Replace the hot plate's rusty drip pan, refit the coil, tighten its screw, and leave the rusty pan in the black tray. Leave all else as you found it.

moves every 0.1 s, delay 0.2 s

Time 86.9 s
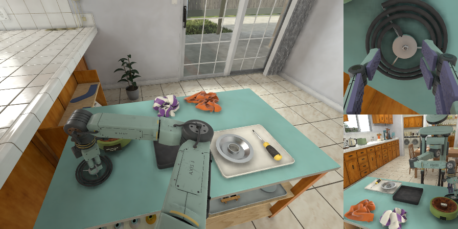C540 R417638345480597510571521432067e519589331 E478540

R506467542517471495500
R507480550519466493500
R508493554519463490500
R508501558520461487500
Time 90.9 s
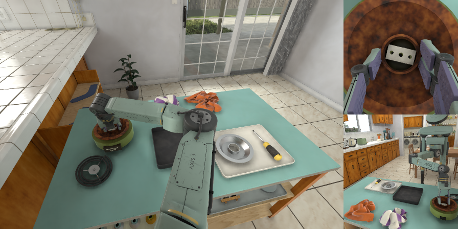C540 R425636391481588543591500542054e521579331 E478540

R544492493499508500500
R556497491499510500500
R558499491499511500500
R560500491499512499500
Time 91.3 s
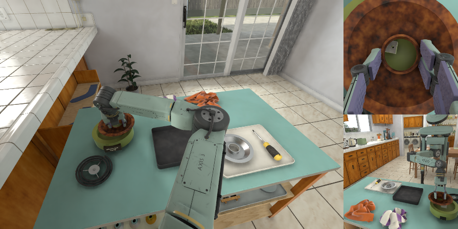C540 R438630389484588544594500534054e533576325 E478540

R560500490499512499500
R562500490499512499500
R562500490500512500500
R560500491500511500500
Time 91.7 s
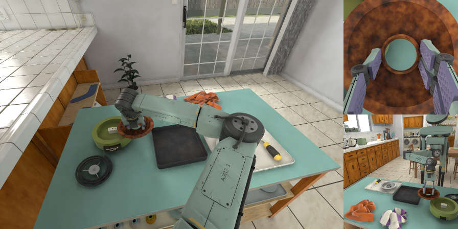C540 R467630384493589545599500515054e551575314 E478540

R560502491500512499500
R559508490500512499500
R557515490501511499500
R546517493501508500500
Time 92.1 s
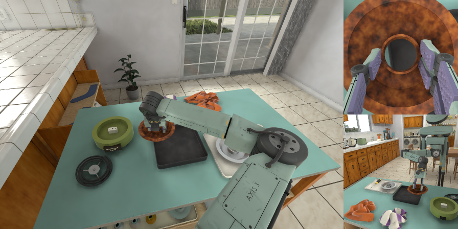C540 R489631380500589546600500501054e565576299 E478540

R535516494500507500500
R518509497
R507504499
R501500500
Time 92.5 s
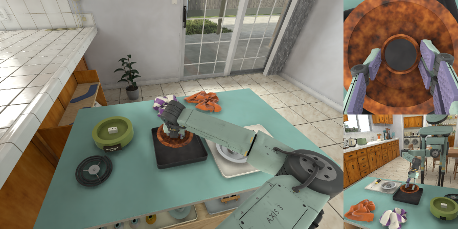C540 R506637377505588547599500489054e571579289 E478540

hold
R499501500
R500511500
R500523500
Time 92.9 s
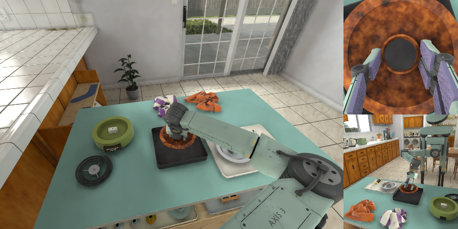C540 R507638377506588546599499489054e571579289 E478540

R500527500
R500525500
R500519500
R500512500
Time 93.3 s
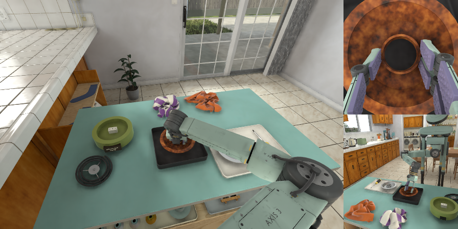C540 R507648377506588546599499489054e571585289 E478540

R500506499
hold
R500500500
hold
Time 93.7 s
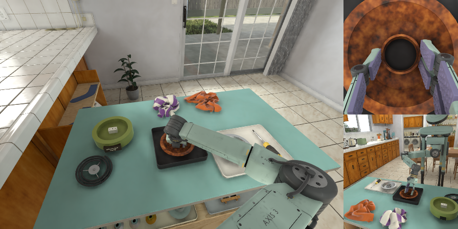C540 R507651377506588547599500489054e571587289 E478540

R500500500500500500518
hold
hold
hold
hold
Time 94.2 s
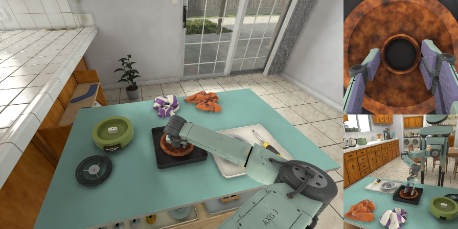C540 R507651377506588547599499489064e571587289 E478540

hold
R500498500
R500487500
R502474500
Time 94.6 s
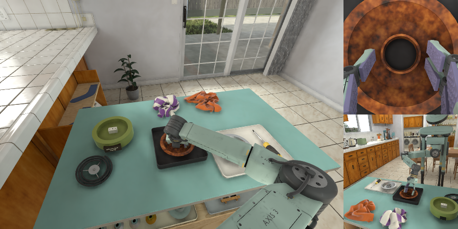C540 R507651377506588547599499489072e571587289 E478540

R508465499500502500500
R516462498500503500500
R529461497500505500500
R541462496500508500500
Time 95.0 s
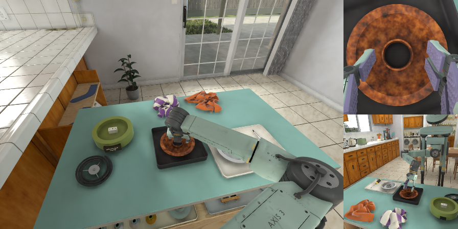C540 R512636376507588547599499486072e573580287 E478540

R550472494499510500500
R556482493499512500500
R560492493500513500500
R559498493500512500500
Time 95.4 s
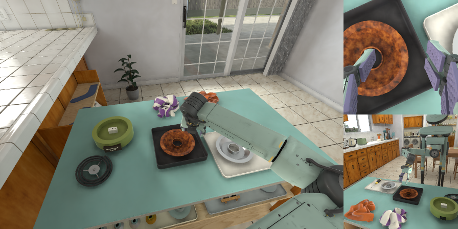C540 R531626374513589545596500473072e578573275 E478540

R560502493499512500500
R558506493499512500500
R557514493500512500500
R552521494500511500500
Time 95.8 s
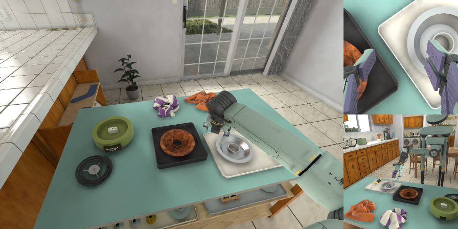C540 R556626371520589541590500456072e581574263 E478540

R543524495500509500500
R531521496500506500500
R518512498500503499500
R506504499
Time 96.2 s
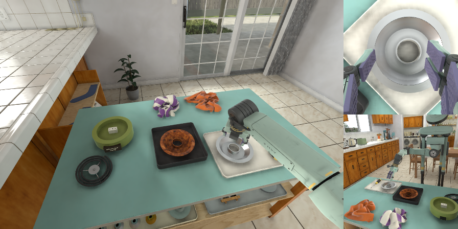C540 R574635368524589538584501445072e582579258 E478540

hold
hold
R500513500
R499526500
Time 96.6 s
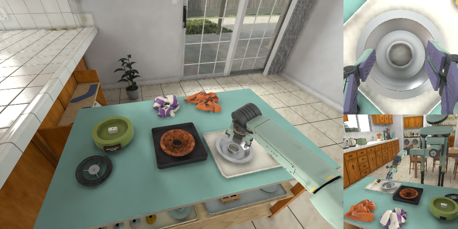C540 R576636368526589538583500444072e582579257 E478540

R499530500
R499524500
R500520499
R500517500
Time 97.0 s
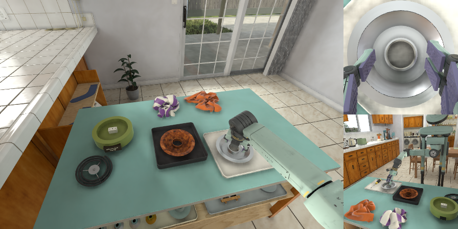C540 R576647368526589538583500444072e582585258 E478540

R500510500
R499503500
hold
R500500500500500500460
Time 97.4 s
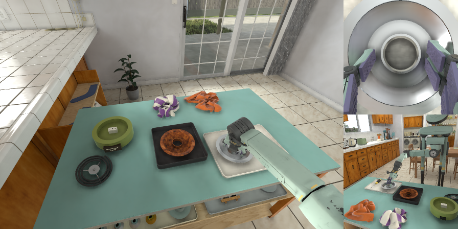C540 R576651368526589538583500444072e582587258 E478540

R500500500500500500460
R500500500500500500460
R500500500500500500460
R500500500500500500460
R500500500500500500460
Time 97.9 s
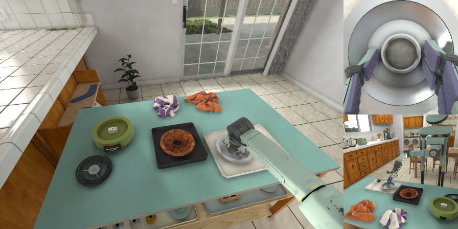C540 R576651368526589538583500444056e582587258 E478540

R500500500500500500490
R500500500500500500490
R500500500500500500490
hold
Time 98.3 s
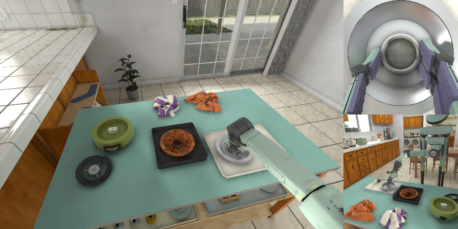C540 R576651368526589538583500444054e582587258 E478540

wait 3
R499486500
R496471500
R484460502499497501500
R469460505499494501500
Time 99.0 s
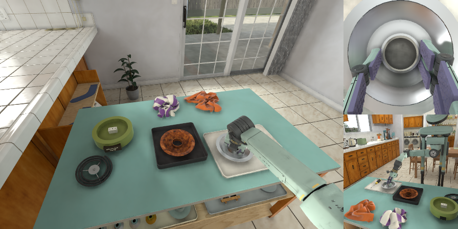C540 R575646368526589538583500444053e582584258 E478540

R456466507498492500500
R448473508498490500500
R443483509498489501500
R439492509499488501500
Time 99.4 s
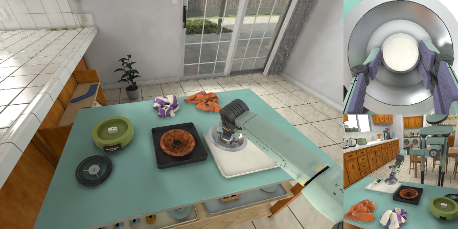C540 R558631371521590538589499454053e581576264 E478540

R439498509499488501500
R439500509499487501500
R437500509499487501500
R439500508499488501500
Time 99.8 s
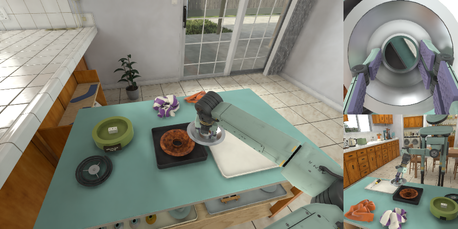C540 R532629375513591540596499471053e577574277 E478540

R439499509499488501500
R439499509499488501500
R438499509500488500500
R439500508501488500500
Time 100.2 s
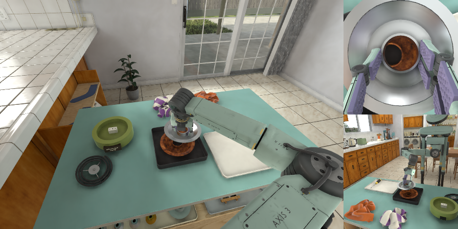C540 R506629379505592540599500488053e569574293 E478540

R439500508501488501500
R438500509501488501500
R440500509502488501500
R438501509502487501500
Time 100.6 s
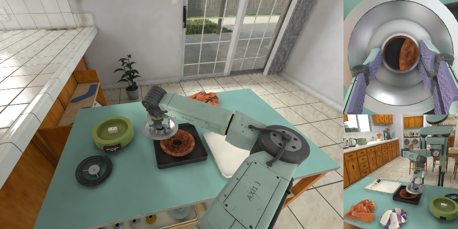C540 R480629383498591541600500505053e557574308 E478540

R440501509502488501500
R439500508502488500500
R439500508502488500500
R439500509502488501500
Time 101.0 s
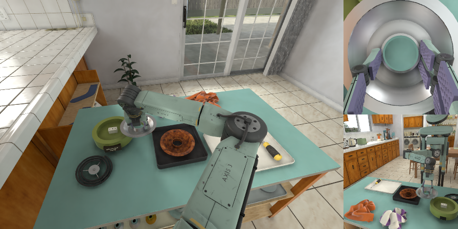C540 R454629387490590542597500523053e541574321 E478540

R442501509502489501500
R448502507502490501500
R464507505502493501500
R481511503501496501500
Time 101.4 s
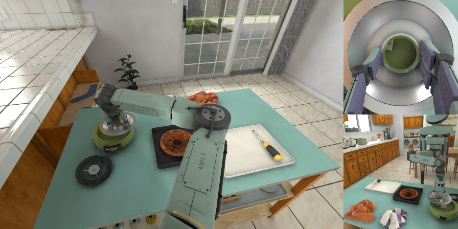C540 R429630390483590541592499539053e523575330 E478540

R494509502
hold
hold
hold
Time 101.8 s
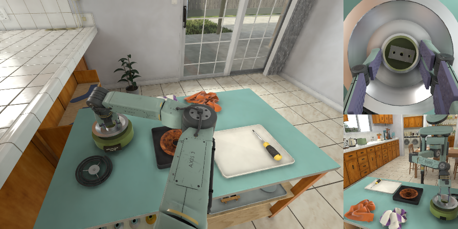C540 R424633391481589541591500542053e519578331 E478540

hold
hold
R501499500
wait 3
R501501500
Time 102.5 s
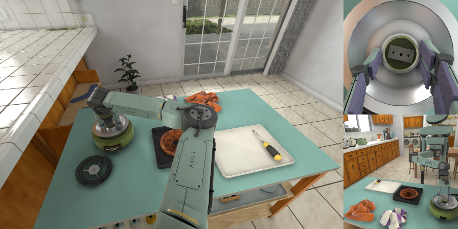C540 R424633391481589541591500542053e519577331 E478540

R501504500501500500500
R500506500
R500506500
R500505500
R500505500
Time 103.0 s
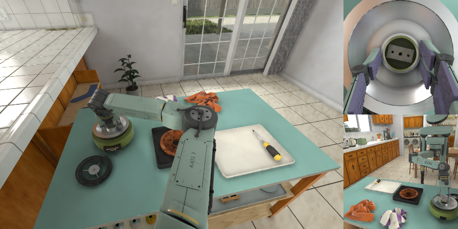C540 R425635391481589542591499542053e520578331 E478540

R500505500
R500505500
R500506500
R500506500
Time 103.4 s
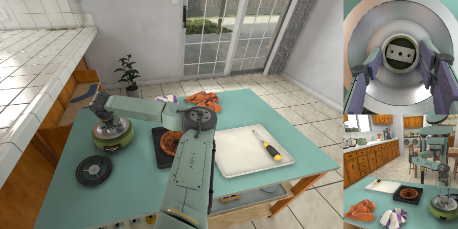C540 R425637391481589542591499542053e520580331 E478540

R500506500
R500505500
R500505500
R500505500
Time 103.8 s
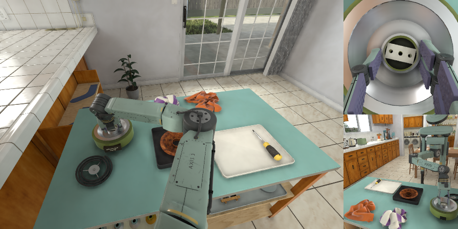C540 R425640391481589542591499542053e520581331 E478540

R500504500
hold
R500500500
hold
hold
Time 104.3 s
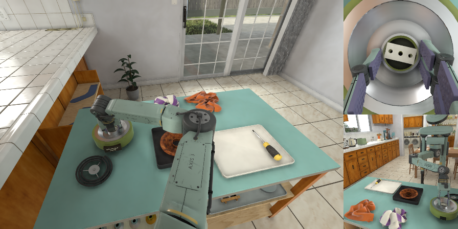C540 R424641391481589542591499542053e520581331 E478540

hold
hold
hold
R501500499500500500518
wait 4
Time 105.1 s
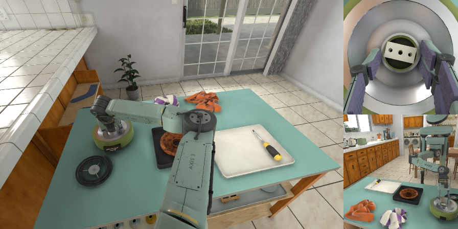C540 R425641391481589542591499542062e520581331 E478540

hold
R500495500
R500481500
R499469494498504501475
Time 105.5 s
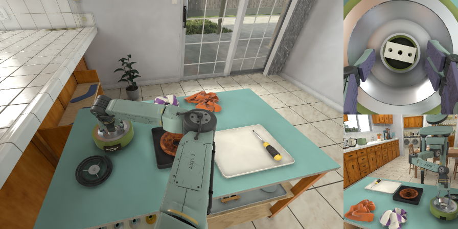C540 R425641391481589542591499542072e520581331 E478540

R497465480493512505500
R495468465488523510500
R494478450484533514500
R492488441481540515500
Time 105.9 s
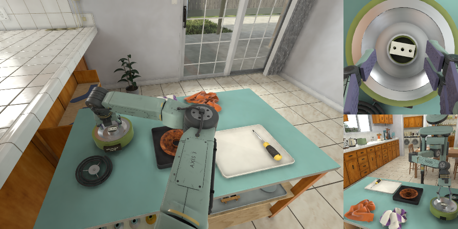C540 R424628385481590539595507531063e521576331 E478540

R491497437478543514500
R492509439478541511500
R493525444479537508500
R494536453481532505500
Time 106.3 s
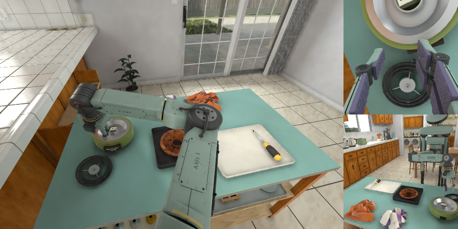C540 R421624361480595524591527470047e521579331 E478540

R494539464484525503500
R495536477489516502500
R495531489494508501500
R495524497
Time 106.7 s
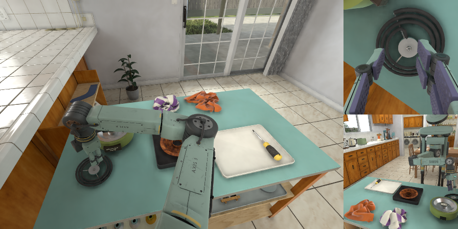C540 R418638343480597509568521429047e520590330 E478540

R497513500
hold
hold
hold
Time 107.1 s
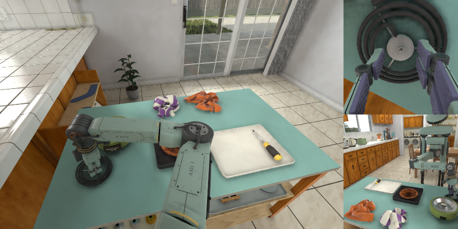C540 R416646342480598507564519426047e519593330 E478540

hold
hold
hold
R499500501
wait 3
R499505500
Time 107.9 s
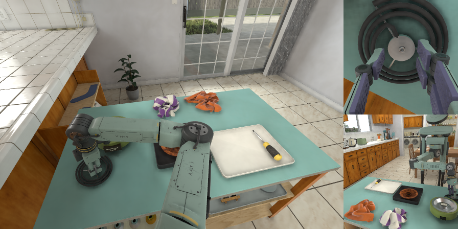C540 R416646342480598507564519426047e519593330 E478540

R499509500500500501500
R498510500
R498509500
R498509501
R498509501
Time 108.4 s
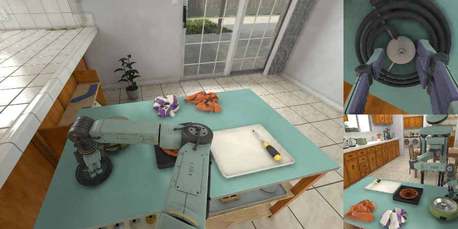C540 R416650342479597507564519426047e518595330 E478540

hold
R500502500
hold
hold
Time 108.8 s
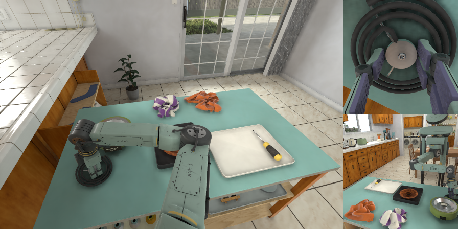C540 R415653342479597507564519426047e518597330 E478540

R500500500500501500460
R500500500500501500460
R500500500500500500460
R500500500500500500490
R500500500500500500490
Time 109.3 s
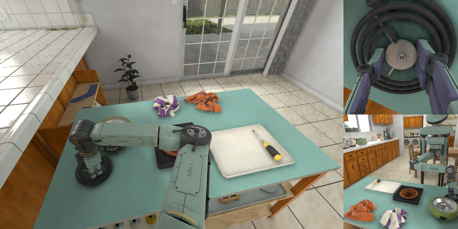C540 R415653342479597507564519425043e518597330 E478540

R500500500500500500490
R500497500
R500485500
R499469500
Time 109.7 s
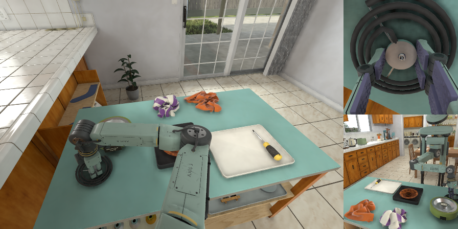C540 R415652342479597507564519425042e518597330 E478540

R500458501
R501455504500501500500
R503462519498511498500
R505473537496522496500
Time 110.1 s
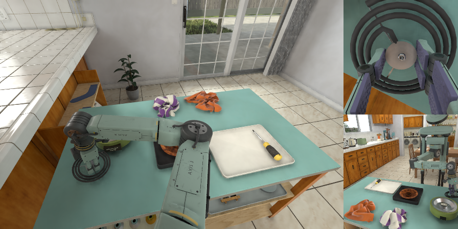C540 R415639343479597507564520425042e518589331 E478540

R508486553494530495500
R510495561495535495500
R511499565495538494500
R510500565495537494500
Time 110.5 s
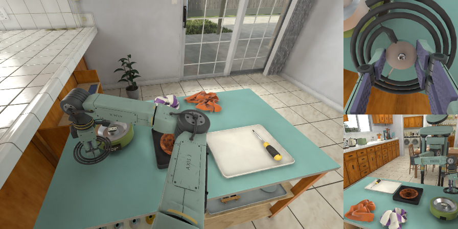C540 R418630360487599506536510407042e511582333 E478540

R509500561495535494500
R509501555496532494500
R506508537499521496500
R504515519500511498500
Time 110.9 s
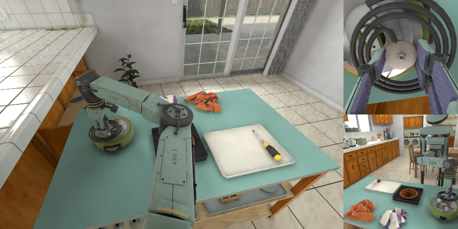C540 R422629386497600500485500401042e496578335 E478540

R501512506
R500504502501501500500
hold
hold
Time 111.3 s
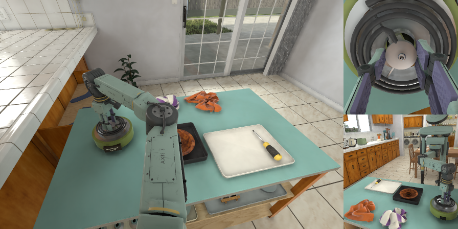C540 R423634393500600500470500405042e492579335 E478540

R501500500
R501502500500501500500
R501503499500502500500
R500504499
